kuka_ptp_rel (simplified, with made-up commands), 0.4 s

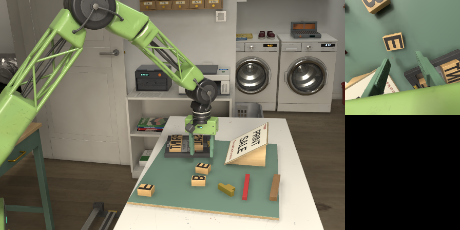R joints -3 37 99 0 44 135, 864 35 60, 0 0 -100, -73 68 0, 62. Torso joints 551. Base. Camera 284 -1084 651, 37 87 -33, 92 -40 -3

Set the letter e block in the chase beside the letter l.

PTP_REL {A1 2.27, A2 -0.19, A3 2.43, A4 0.34, A5 -2.44, A6 0.24}
